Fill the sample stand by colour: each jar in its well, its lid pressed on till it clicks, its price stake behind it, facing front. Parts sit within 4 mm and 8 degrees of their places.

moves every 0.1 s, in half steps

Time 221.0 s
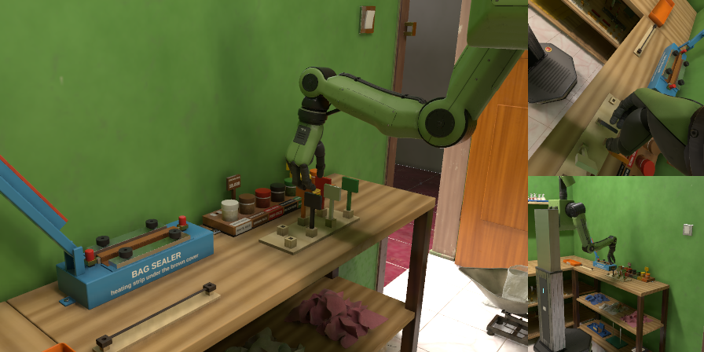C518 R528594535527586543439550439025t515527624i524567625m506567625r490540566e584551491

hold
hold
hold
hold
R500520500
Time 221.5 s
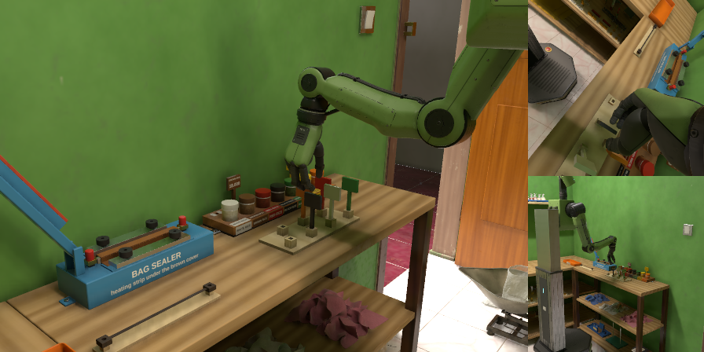C518 R527594535527586543439550439025t515527624i524567625m506567625r490540566e584551491

R498538498500498498500
R500548498
R500542500t500505500i500495500m500496500
R502534500t500506500m500495500
R500522498i500494500m500495500
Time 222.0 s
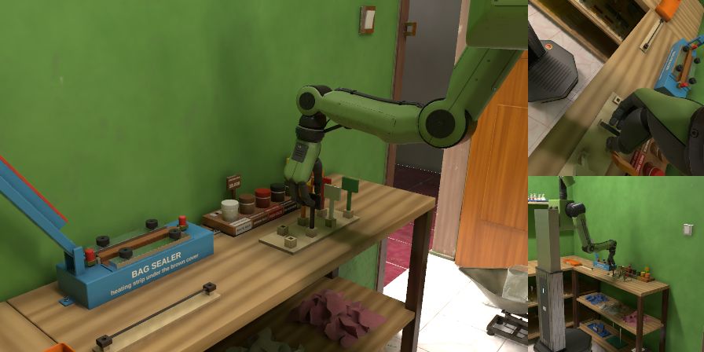C518 R527604535528585544440551438018t515530625i524563626m506564625r490540566e584551491

R498512498t500505500i500494500m500495500
Rt500505500i500494500m500495500
Rt500505500i500494500m500495500
Rt500502499i500498499m500499499
Rt501507497i499497498m500498498r500500498
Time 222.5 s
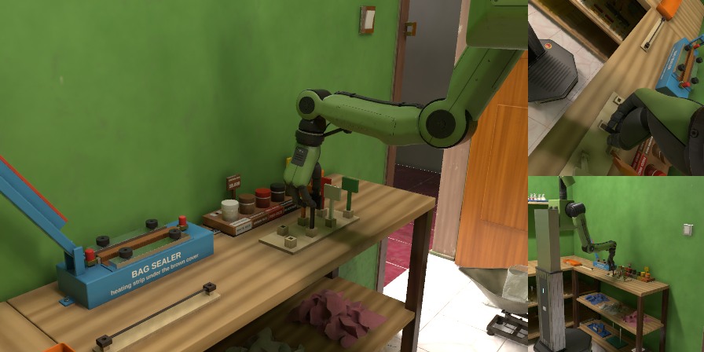C518 R527606535528586544440551438011t515533625i524558626m506559626r490540566e584551491

R502500500t501508497r500500497
R502498500i499496499m500496499r500500497
R502486502i499495499r500500497
R502472502
R502464502500502500500r500501498
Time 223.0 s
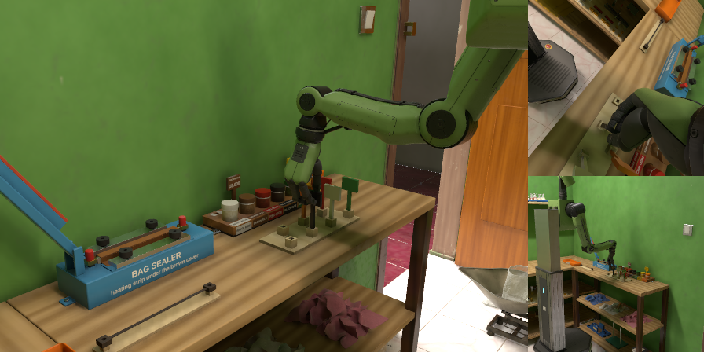C518 R527603534527586544440551438009t515535624i524558626m507559626r490540561e584551491

R502462502502504502500
R505456505505512509500
R507450505508518514500r500501498
R509444508509524520500t500503499
R505438509510526522500
